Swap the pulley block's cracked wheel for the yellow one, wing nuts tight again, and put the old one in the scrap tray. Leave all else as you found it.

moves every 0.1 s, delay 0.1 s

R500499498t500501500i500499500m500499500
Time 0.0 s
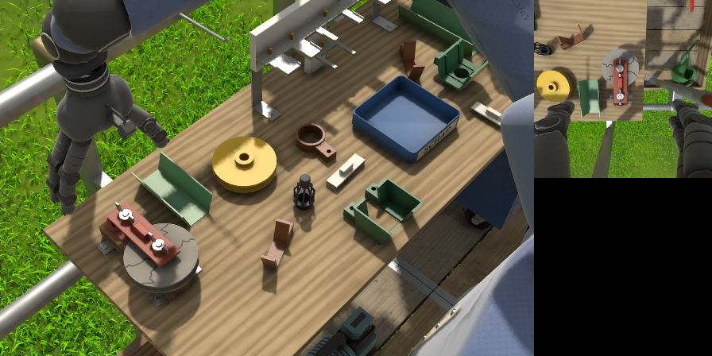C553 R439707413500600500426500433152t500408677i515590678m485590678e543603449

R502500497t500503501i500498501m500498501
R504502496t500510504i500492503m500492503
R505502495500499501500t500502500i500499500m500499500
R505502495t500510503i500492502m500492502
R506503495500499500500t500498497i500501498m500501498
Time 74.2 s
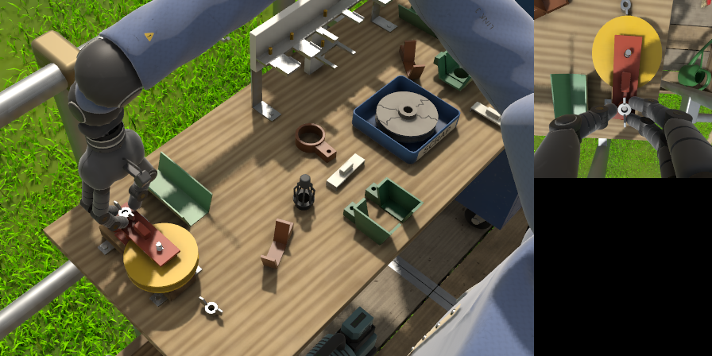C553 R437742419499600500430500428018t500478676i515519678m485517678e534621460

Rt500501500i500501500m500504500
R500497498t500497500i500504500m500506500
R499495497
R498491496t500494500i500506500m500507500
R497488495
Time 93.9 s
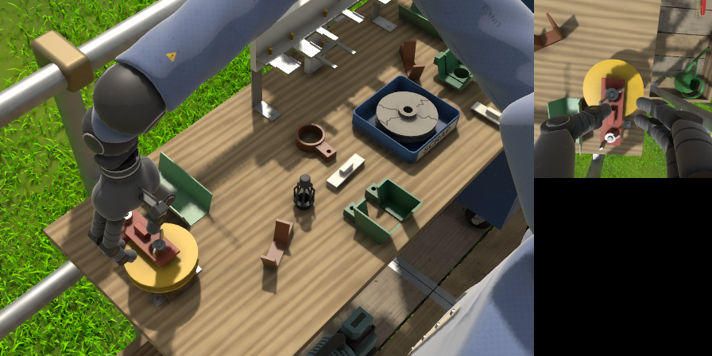C553 R449739403499600500430499428038t500470676i515530678m485531678e538616459

R510503472t500498501e492500492
R498503478
R492501487
R492500491
R493499493
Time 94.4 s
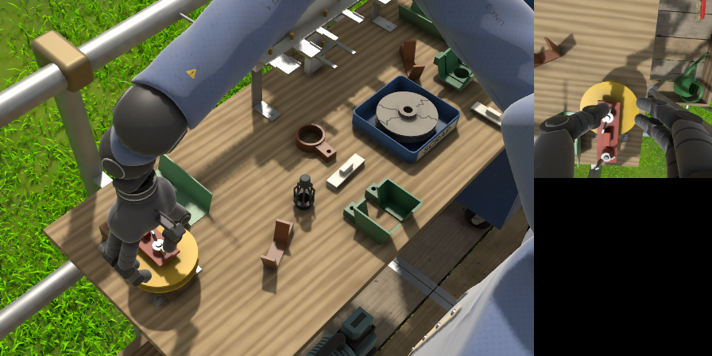C553 R451740393500600500430500428043t500465677i515530678m485531678e534616455

R493499494t500504499
R494500496t500506499
R496500497t500509498
Rt500511498
Rt500512498
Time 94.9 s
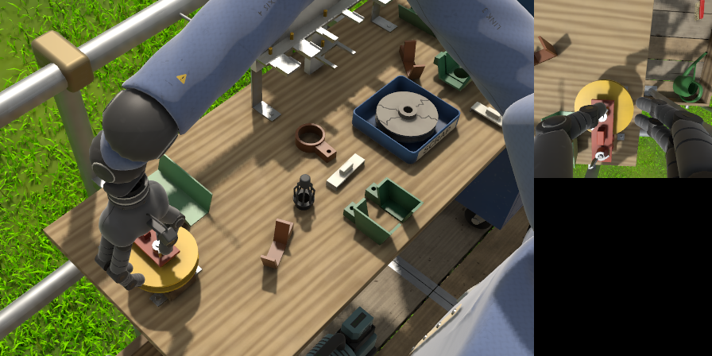C553 R450740392500600500430500429047t500461678i515530678m485531678e533616453

Rt500513497
R496500497t500514497
R493500497t500515497
R493499497t500516496
Rt500518496
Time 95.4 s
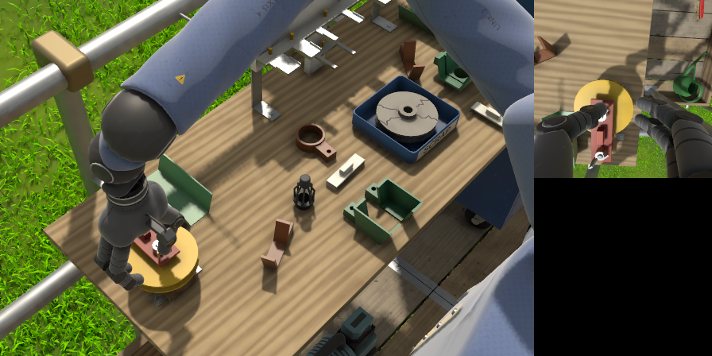C553 R449740392500600500430501429047t500462678i515530678m485531678e532616453

Rt500519496
Rt500520495
Rt500521495
Rt500522495
R503498501t500523494
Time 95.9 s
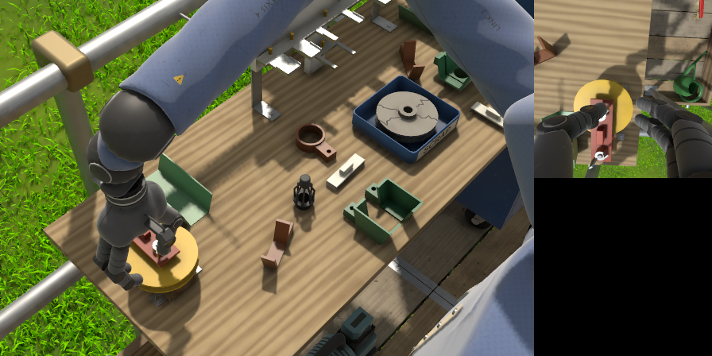C553 R449740392500600500429501429046t500462677i515530678m485531678e532616453

R511495505t500521494i500502500m500502499
R510487504
R504479502m500502500e512488500
R501476502t500488503i500504500m500504500e511486496
R499475505t500485504i500501500m500500501
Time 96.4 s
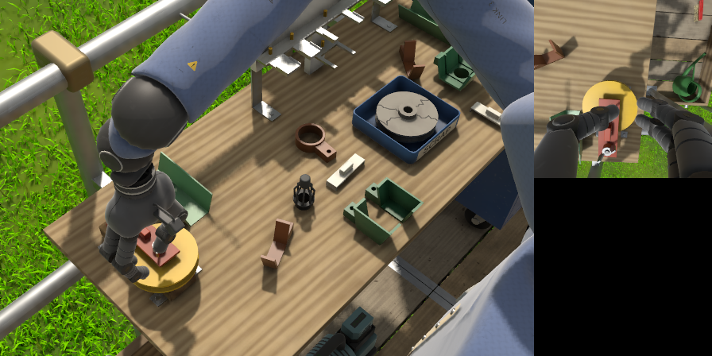C553 R452734394499600500430500428027t500483672i515532678m485532678e538612455

R498476509t500480504i500505500m500505500
R496477512t500490502i500501500m500501500
R496478512t500489501i500506500m500507500
R496478512t500496501i500503500m500503500
R496477512t500492500i500507500m500507500e509489495
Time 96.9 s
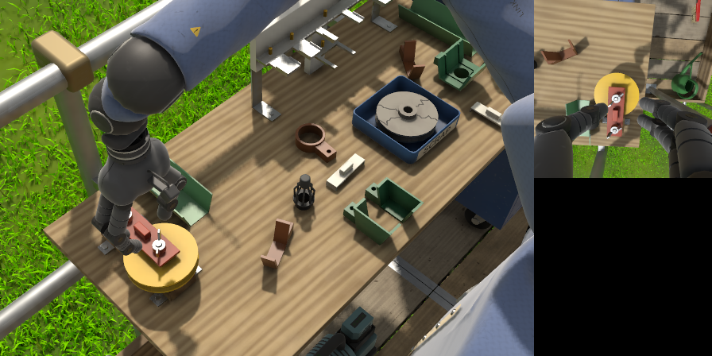C553 R451722400499600500430499428053t500462676i515537678m485537678e544606455

R496478512t500497500i500503500m500503500
R496479512t500489500i500510500m500510500
R497481511t500483500i500517500m500517500
R498487506t500476500i500524500m500524500
Rt500477500i500527500m500527500
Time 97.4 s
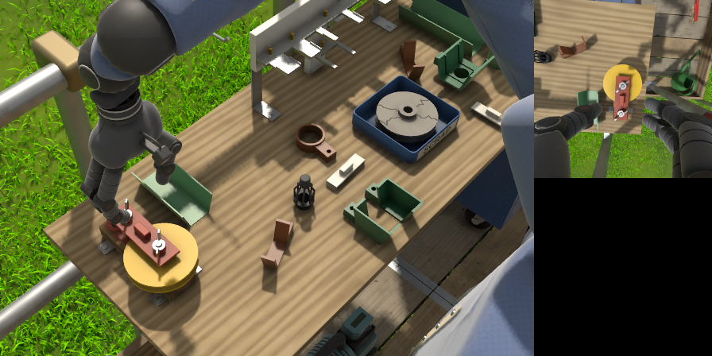C553 R449711407499600500430499428082t500447677i515551678m485551678e548602453

Rt500475500i500524500m500524500
Rt500475500i500523500m500523500
Rt500483500
Rt500492500i500512499m500512499
R500499499t500494499
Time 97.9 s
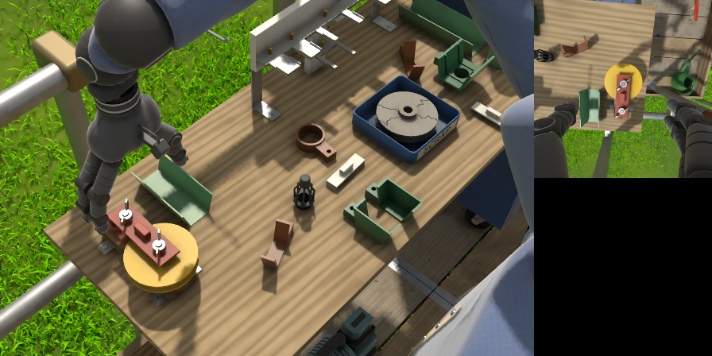C553 R449710407500600500430500428151t500412677i515586679m485586679e548601453

Rt500496500
hold
hold
hold
hold
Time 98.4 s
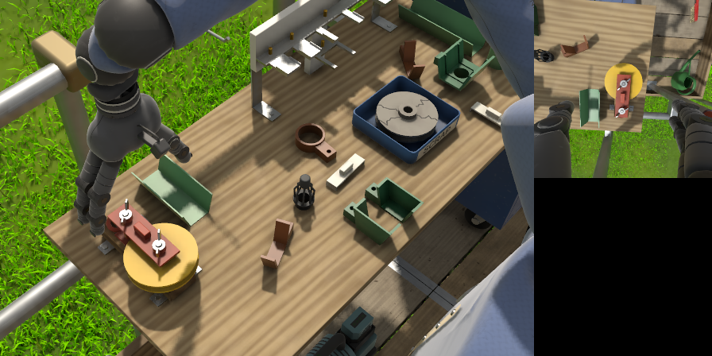C553 R449710407500600500430500428152t500407677i515590678m485590678e548601453

hold
hold
hold
hold
hold
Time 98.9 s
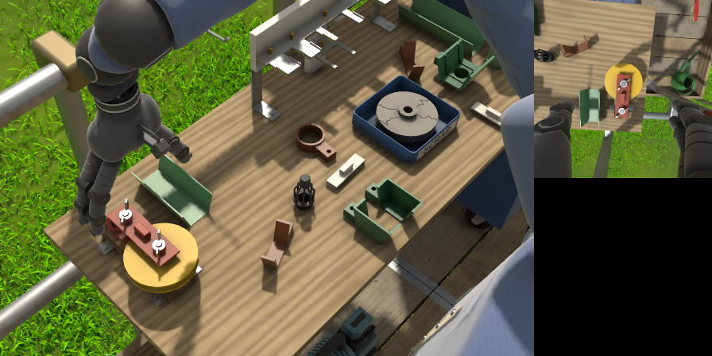C553 R449710407500600500430500428152t500407677i515590678m485590678e548601453

hold
hold
hold
hold
hold
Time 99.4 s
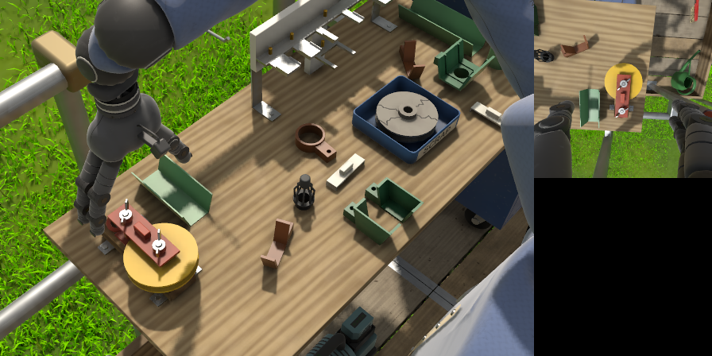C553 R449710407500600500430500428152t500407677i515590678m485590678e548601453

done
